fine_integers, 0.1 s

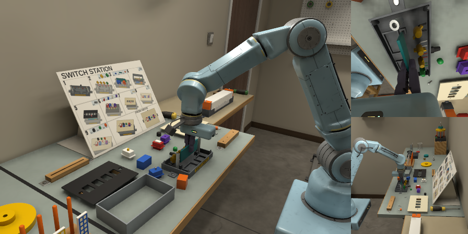R 482 230 56, 0 0 -100, 100 2 0, 3. Camera 125 903 437, 49 -80 -34, -84 -54 5
48188,22979,5619,-21954,-22418,-19,268

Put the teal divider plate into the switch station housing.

48373,22926,4972,-21953,-22419,-9,0
